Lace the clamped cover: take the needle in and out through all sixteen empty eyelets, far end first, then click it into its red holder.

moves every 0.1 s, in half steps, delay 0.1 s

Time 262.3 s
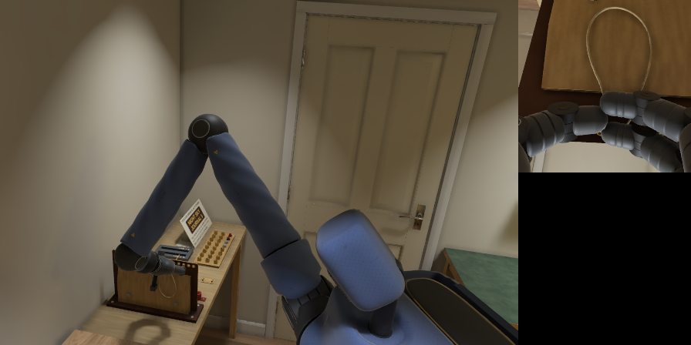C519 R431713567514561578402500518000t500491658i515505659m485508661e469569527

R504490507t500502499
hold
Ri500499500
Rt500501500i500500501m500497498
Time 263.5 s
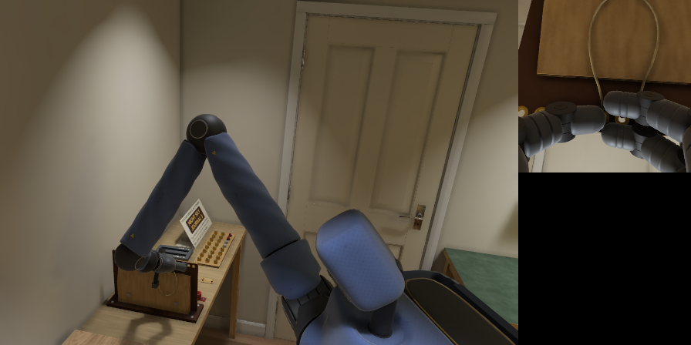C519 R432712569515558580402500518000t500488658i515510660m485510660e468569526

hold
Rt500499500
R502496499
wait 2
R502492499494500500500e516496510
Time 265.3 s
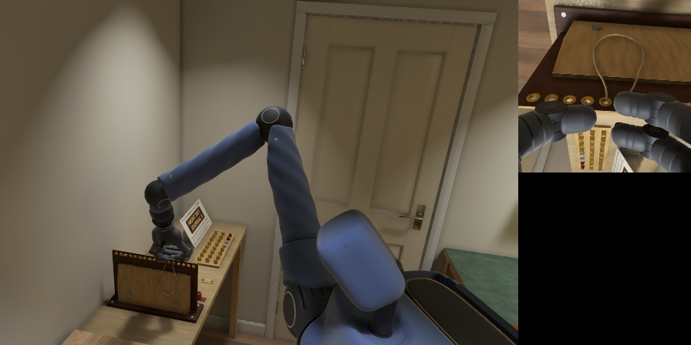C519 R432704569505595530402500518013t500481659i515517660m485517660e524566553

R507490512463500507500e557534537
R505492514463500507500
R504494516463500507500
R506498516463500507500
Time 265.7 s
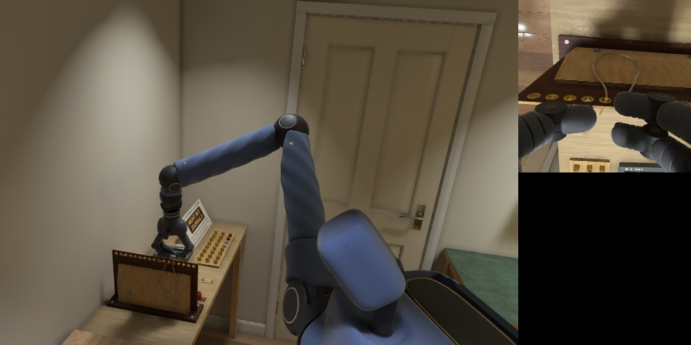C519 R433703572500600503402500518013t500481659i515517660m485517660e536573560

R506500516463500507500
R506500516466500506500
R504502516463500507500
R504502516463500507500
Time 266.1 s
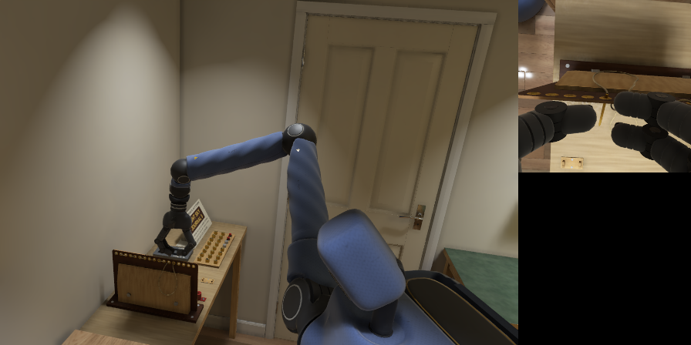C519 R434703575495597475402500518013t500481659i515517660m485517660e542583567

R506508516463500507500
R505516512466500506500
R502530509464500505500
R500542506463500507500
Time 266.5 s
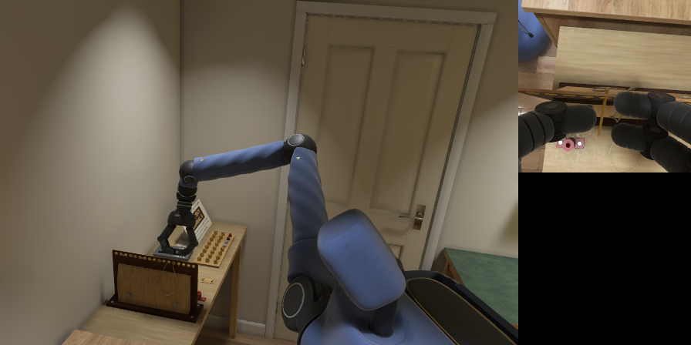C519 R434706577491586450402500518013t500481659i515517660m485517660e542594573

R501544504468500506500
R501536502474500504500
R502518499485500502500
R503504497
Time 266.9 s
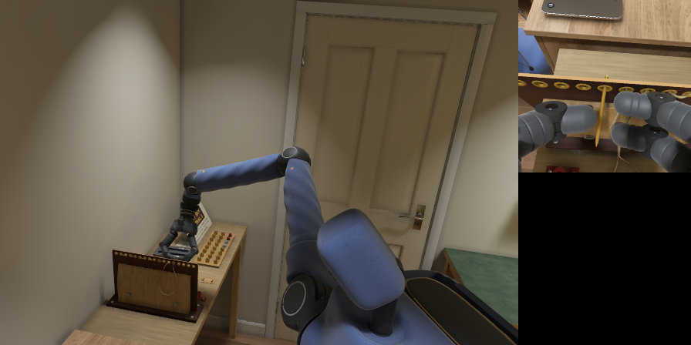C519 R433715578488573432402500518013t500481659i515517660m485517660e540606578

R503496497
hold
Rt500503500i500498500m500498500
R501502494t500506500i500495500m500495500
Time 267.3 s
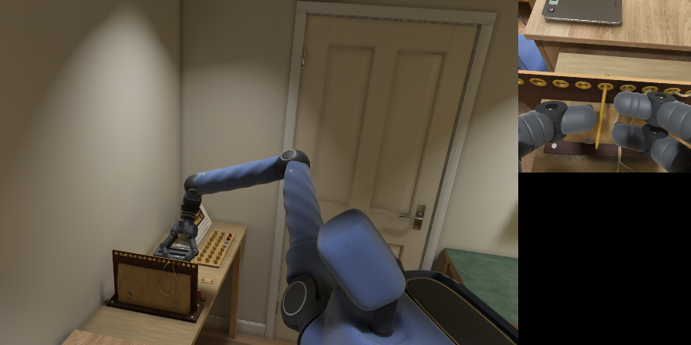C519 R434715578488572432402500518013t500481659i515517660m485517660e540606578

R503508488
R505506489t500504500i500495500m500495500
Rt500504500i500495500m500495500
Ri500496501m500495500
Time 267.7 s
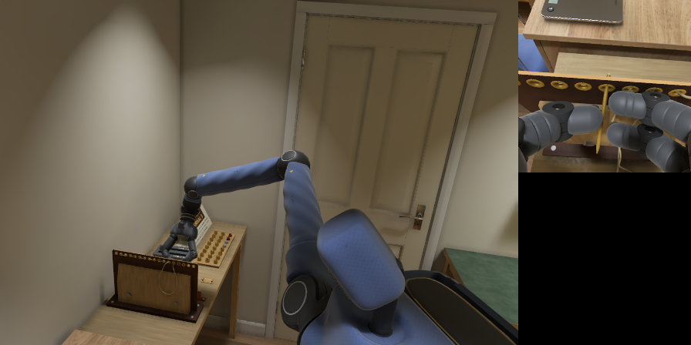C519 R434716577488572432402500518002t500487659i515512660m485512660e541607579

Rt500504500i500495500m500495500
Rt500504500i500499500m500495500
Rt500501499i500498499m500499499
Rt500503497i500496498m500497498
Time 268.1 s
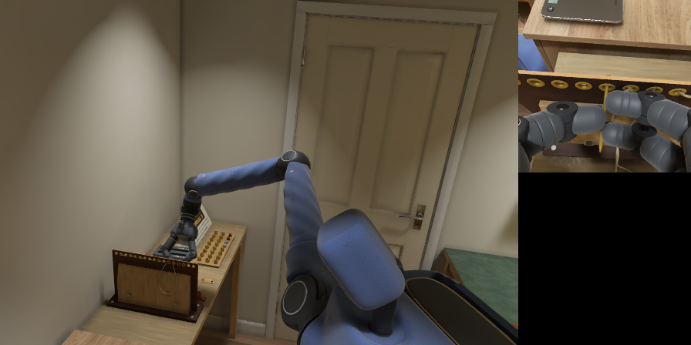C519 R434716577488572432402500518000t500490660i515510661m485508661e541607579

Rt500504497i500495498m500496498
R501496496504500501500
R503496497508500500500
R505498503511500499500
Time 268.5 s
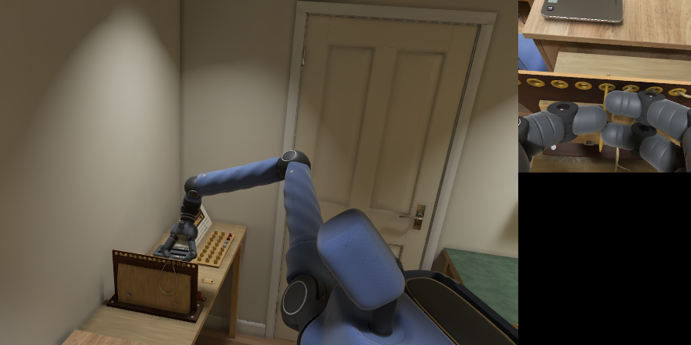C519 R434716577487573433402500518000t500490659i515509661m485508661e541606578

R506504510513500497500
R507510522513500499500
R510512535512498503500
R514496553517496508500i500496498e492476490
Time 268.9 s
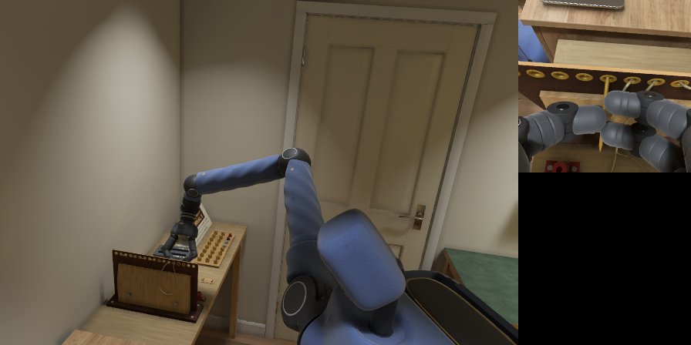C519 R435718581488579440402499518000t500490659i515508660m485507661e540603577

R519472566523492516500t500505497m500496498e510460484
R524452576532486522500
R527444581537482526500i500495497m500495497
R526452585540474529500t500506496
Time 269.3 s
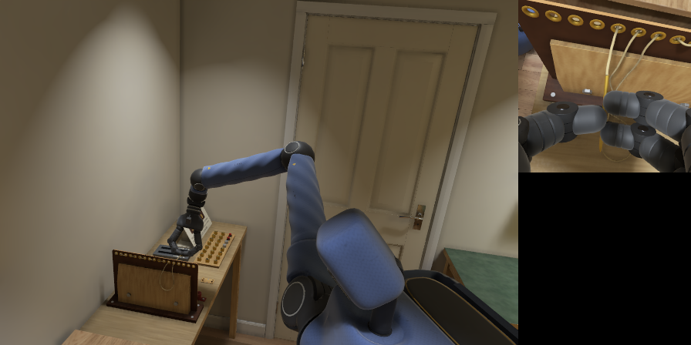C519 R438713597482587454402484508000t500490659i515508660m485507661e547592572

R521468580539464526500
R519482579537456524500t500507496i500494497m500494497
R517490574537452524500t500507495m500494496
R519490573537450524500t500508495i500494496m500493496
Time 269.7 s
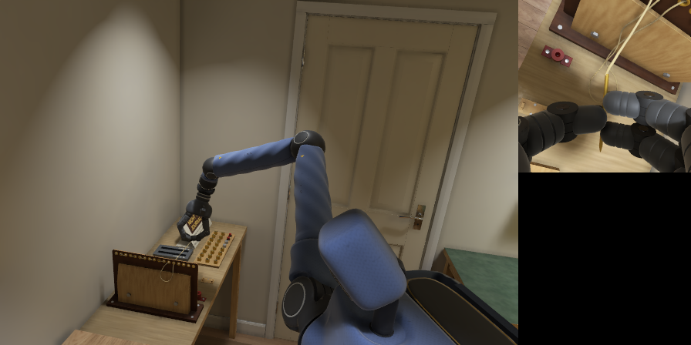C519 R442707615475593472409467474000t500490659i515508660m485507661e550583567

R521488573537448524500i500493496
R521488573537450524500
R521488573539450524500
R520490569537450524500
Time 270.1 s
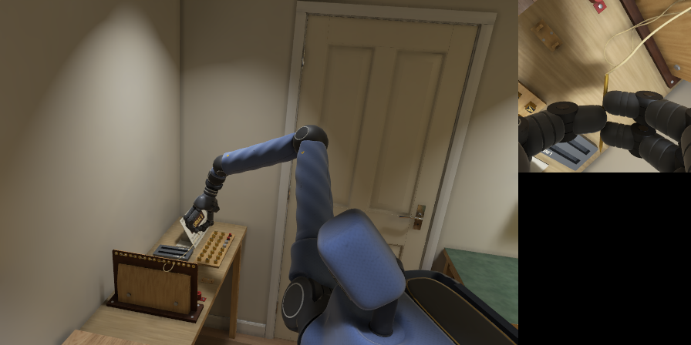C519 R446705632466593486434466433000t500490659i515508660m485507661e552579565

R519492564535448523500
R512496534533444518500e495506503
R505498497528442511500
R498502458521440505500
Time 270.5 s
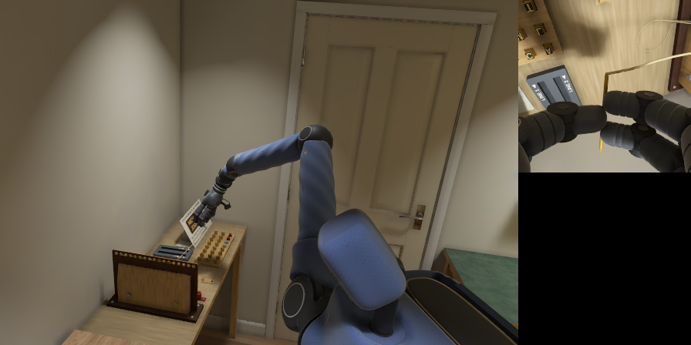C519 R448704643457590493466476409000t500490659i515508660m485507661e554578564

R491504436518438500500
R490506425517436498500
R490504425515436498500
R490504425515436498500
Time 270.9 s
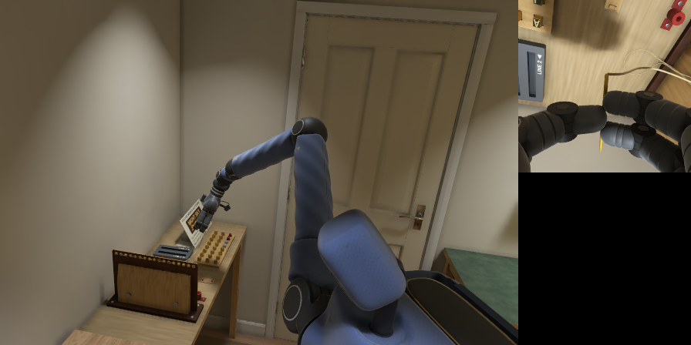C519 R447706629462591486518492402000t500490659i515508660m485507661e544569557

R490506425515436498500
R490504425515436498500
R490504423515436498500
R490506425513440497500e414476464
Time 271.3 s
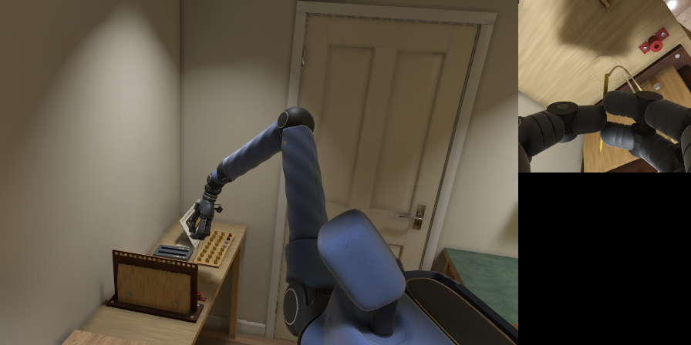C519 R445708613472594481562503421000t500490659i515508660m485507661e529560548

R491510428510444494500
R490514432508448494500
R491516436506454493500i500494496
R491516438504458493500
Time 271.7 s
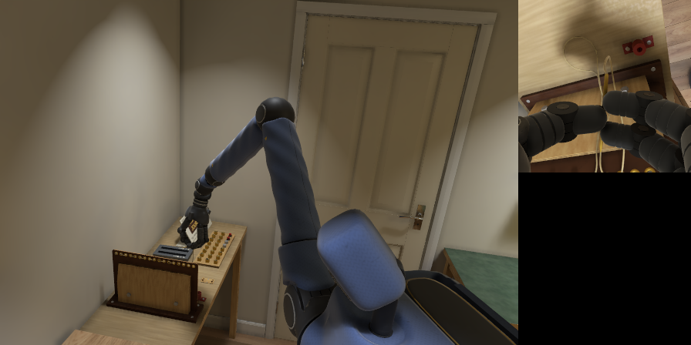C519 R442711598484597479588505453000t500490659i515508660m485507661e512554538

R492514440504460493500
R494512451504468493500
R496506466503478495500i500493496
R500502482500488498500i500494496
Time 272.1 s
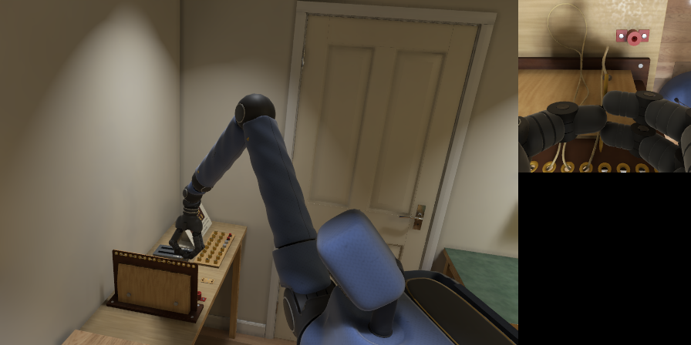C519 R441714587495598480598501479000t500490659i515508660m485507661e499552530

Rt500506496i500495497m500495497
hold
R502496499
hold
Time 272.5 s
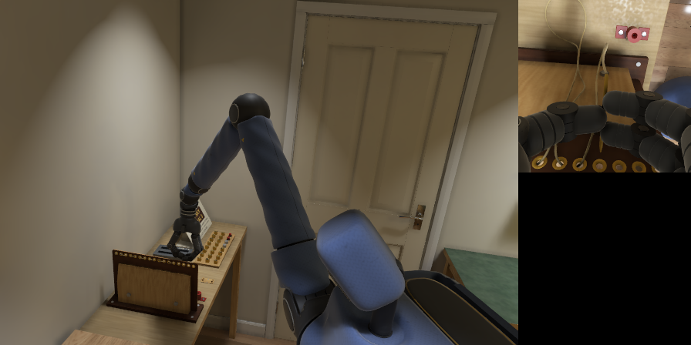C519 R441715585496598480598500482000t500490659i515508660m485507661e498552530

hold
hold
R502494492
R500490484t500508495i500494496m500493496
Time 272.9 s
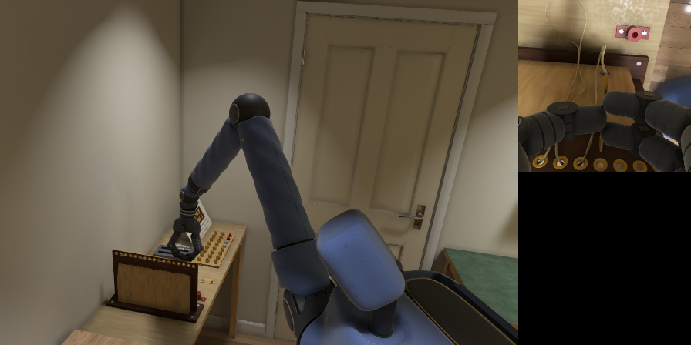C519 R440715585496598480598500482000t500490659i515508660m485507661e498552530

R498490477496500501500i500493496
R498492475489500501500
R500498482478500505500t500509495
R501502488469500507500
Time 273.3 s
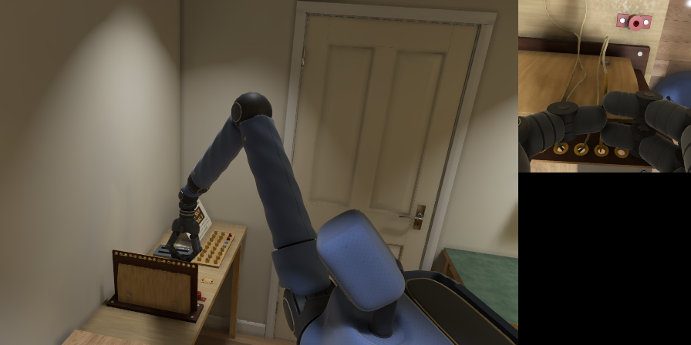C519 R439714580495597474598500482000t500490659i515508660m485507661e503553533

R502506492463500507500t500509494m500492495
R500506490461500507500m500493495
R502506490461500507500t500510493i500492495m500492495
R501506488461500507500i500491494m500491494
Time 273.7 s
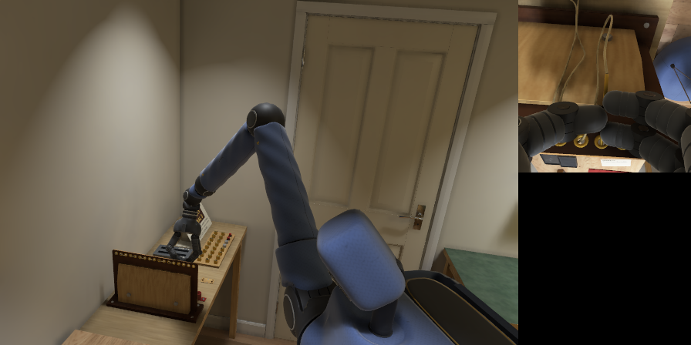C519 R439715578491586450598500482000t500490659i515508661m485507661e516566552

R500506490463500507500t500512492i500490494m500490494
R502506492468500506500t500511492i500491494
R502504492476500506500t500512492i500490494m500489494
R502502492483500504500m500490494
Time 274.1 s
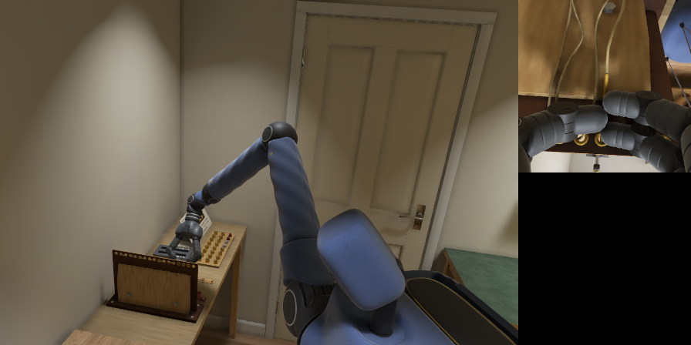C519 R439716576487570430598500482000t500491659i515508660m485507660e528583566

Rt500509495i500493496m500492496
R502500492t500507496i500494497m500494496
Rt500504497i500496498m500496497
Rt500504498i500497499m500497498
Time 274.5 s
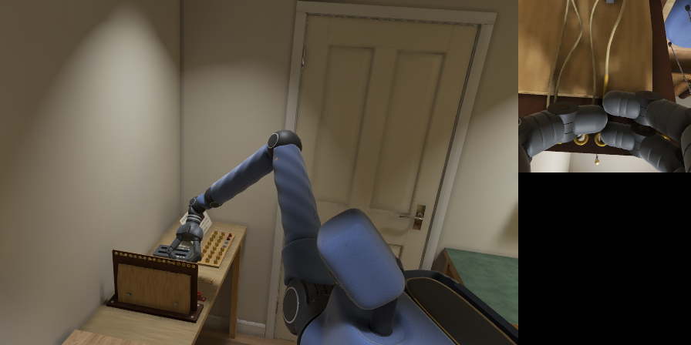C519 R439716576486566426598500482000t500490659i515508660m485507661e529586568

hold
hold
hold
hold
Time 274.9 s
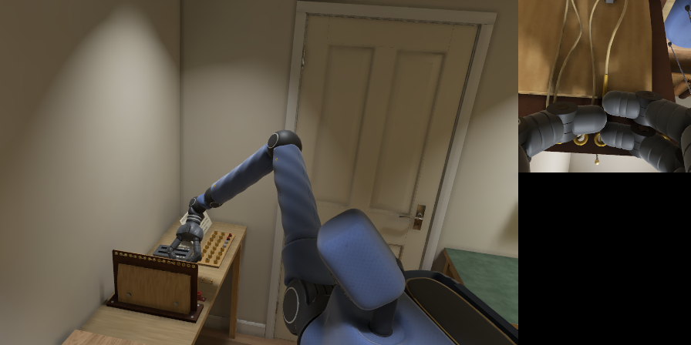C519 R439716576486566426598500482000t500490659i515507660m485507661e529586568

hold
Rt500504498
Rt500501499i500500499m500499499
Rt500496499i500505500m500505499
Rt500492500i500509500m500509499
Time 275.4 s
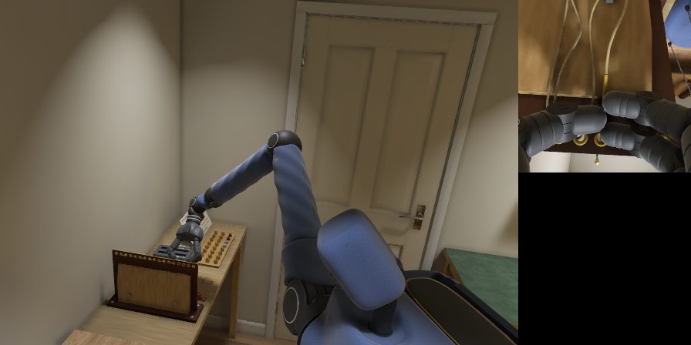C519 R439717576486566426598500482000t500489658i515508659m485508660e529586568

Rt500492501i500509501m500509500
Rm500507501
Rm500506502
Rm500505502
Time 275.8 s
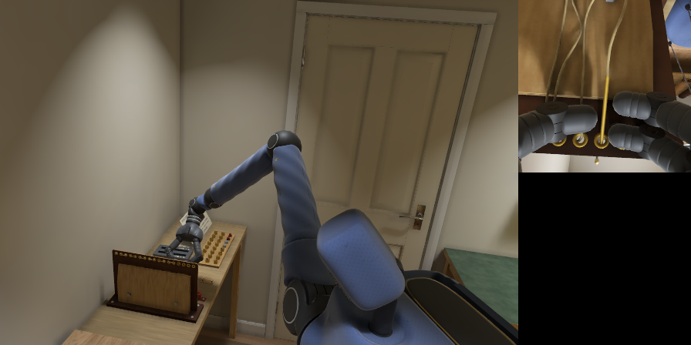C519 R439717575487566426598500482012t500482659i515517660m485515659e529587568

Rm500505502
hold
hold
R503502503502500500500m500503502
R505510512504500499500
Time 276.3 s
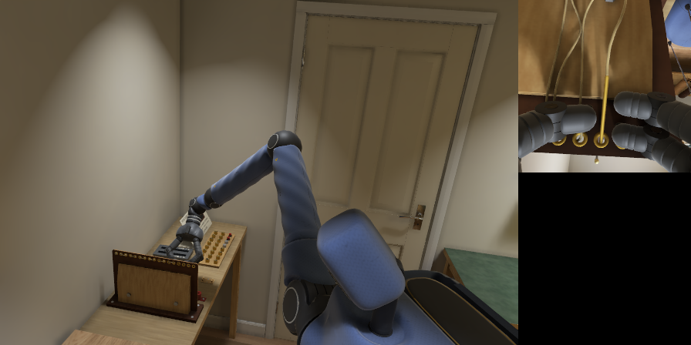C519 R439717576487566426598500482014t500481659i515517660m485519660e529587568

R507518522509500498500m500500501
R507522531511500499500m500498499
R506520526511500499500m500497499
R507514520508500500500
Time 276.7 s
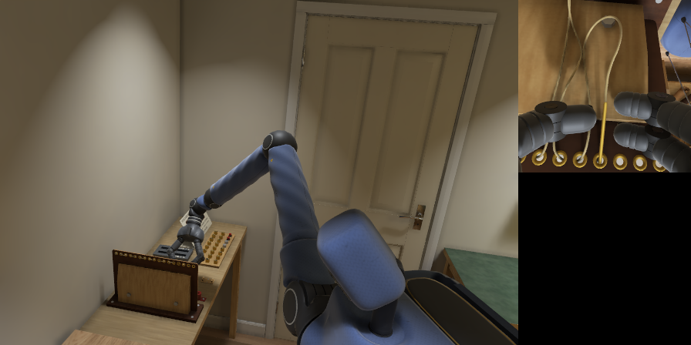C519 R440722581487570430598500482014t500481659i515517660m485519661e525587568

R506506510
hold
hold
hold
Rt500505500i500495500m500495500
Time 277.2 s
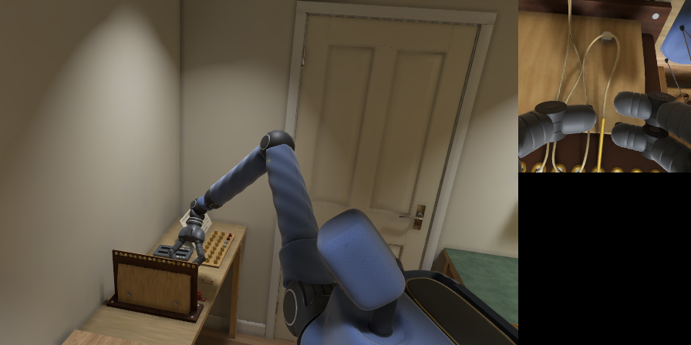C519 R440724583487572431598500482013t500481659i515517660m485517660e523587567

hold
Ri500495500m500495500
Rt500504500i500495500m500495500
Rt500504500i500495500m500495500
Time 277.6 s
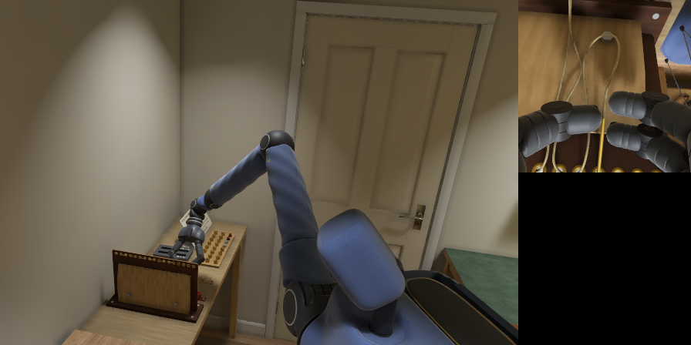C519 R440724583487572432598500482002t500486659i515511660m485512660e523586567

Rt500504500i500495500m500495500
Rt500501500i500499500m500499500
Rt500501499i500498499m500498499
R502492500t500503498i500498499m500497498
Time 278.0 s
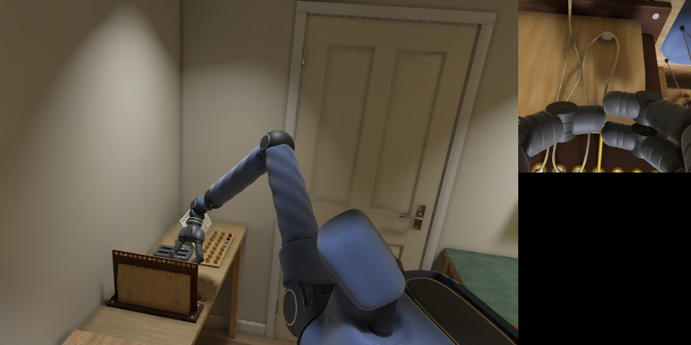C519 R440724583487572432598500482000t500489659i515508660m485508660e523586567

R500484506496500499500
R501474504494500500500i500498499
R500470492489500503500
R499466481487500503500t500502498m500496498
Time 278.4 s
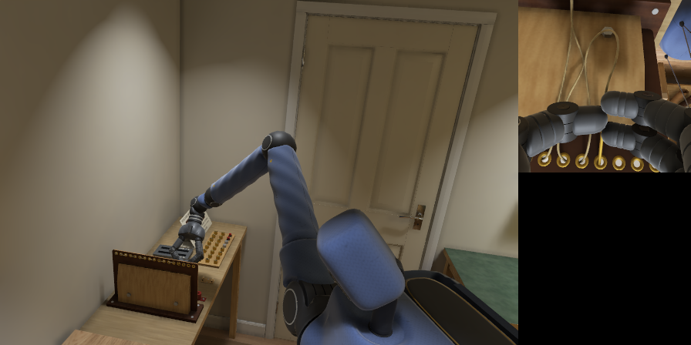C519 R440719583487568428598500482000t500491658i515506659m485509661e527588569

R498466475487500503500
R497470472487500503500t500502499
R497476470485500502500
R499482473489500501500
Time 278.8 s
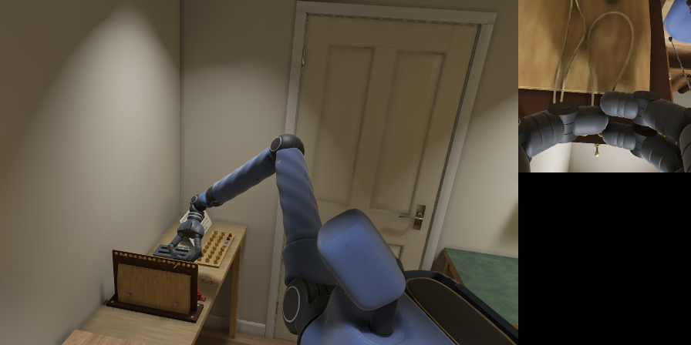C519 R439713578486561422598500482000t500491657i515506659m485508661e534592572

R500488482494500500500
hold
R501496496
hold
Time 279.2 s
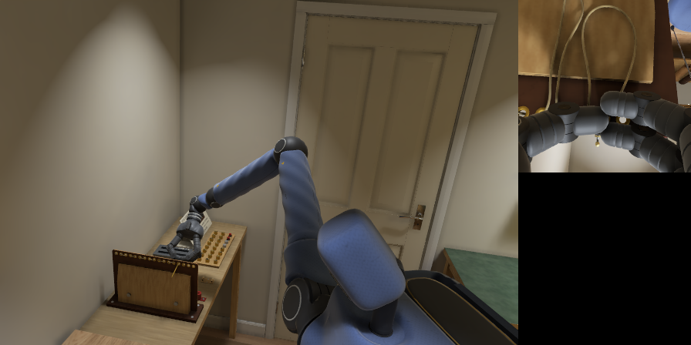C519 R438712575486559420598500482000t500492657i515506659m485507661e536592572

hold
Rm500497498
Rt500497500i500504500m500502499
Rt500492501i500509501m500507499
